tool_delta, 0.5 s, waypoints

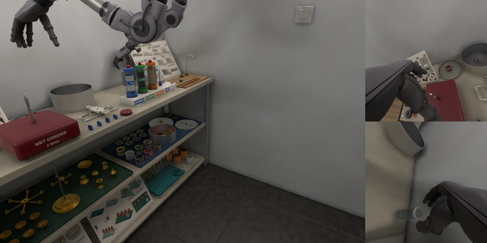R -420 295 1548, -16 93 34, -91 0 -42, 45, tips 15 17 124, 23 77 125, 5 77 125, -11 40 66, -27 38 59. L -498 68 826, 0 100 0, 99 0 -17, 96, tips 15 12 123, 26 -105 124, 5 -106 125, -16 -106 122, -40 -102 103. Base. Camera 1252, -1 42 91, 100 3 0

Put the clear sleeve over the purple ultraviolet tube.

R509499525500500499499t500500500i500499500m500500500r500500500l500500500 L500500500 B500500500
